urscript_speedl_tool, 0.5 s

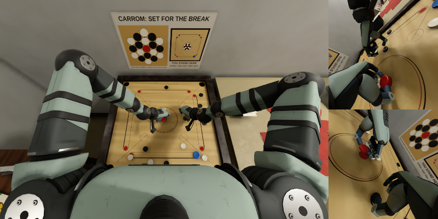R 120 664 302, 0 100 1, -55 -1 84, 20, tips 13 17 90, 14 62 91, 6 36 62, -8 34 55. L -8 665 282, 0 100 0, -85 0 -52, 15, tips 14 -20 90, 14 -58 91, 6 -38 54, -8 -35 49. Base. Head 0 62. Camera 683, 0 88 47, 100 0 0

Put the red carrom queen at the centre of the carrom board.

speedl(in_tool([-0.013, -0.023, 0.017, -0.01, 0.01, 0.10]), a=5) # right
rq_move(191) # right
set_thumb([0.000, 0.000, 0.000]) # right
set_index([0.000, 0.000, 0.000]) # right
set_middle([0.000, 0.000, 0.000]) # right
set_ring([0.000, 0.000, 0.000]) # right
speedl(in_tool([-0.007, -0.016, 0.015, 0.00, -0.02, 0.04]), a=5) # left
rq_move(254) # left
set_thumb([0.000, 0.000, 0.000]) # left
set_index([0.000, 0.000, 0.000]) # left
set_middle([0.000, 0.000, 0.000]) # left
set_ring([0.000, 0.000, 0.000]) # left
set_base([0.000, 0.000, 0.000])
set_head([0.00, 0.00])
